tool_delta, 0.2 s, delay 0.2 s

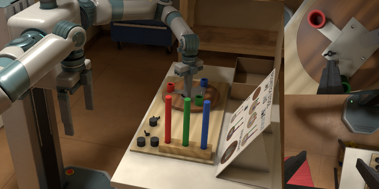R -196 614 937, 0 100 0, 30 0 95, 128. L 195 879 1526, 0 100 0, 85 0 53, 0. Base. Camera 944, -1 50 87, 100 2 0

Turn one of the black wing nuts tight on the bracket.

R500500500 L514478501 B500500500
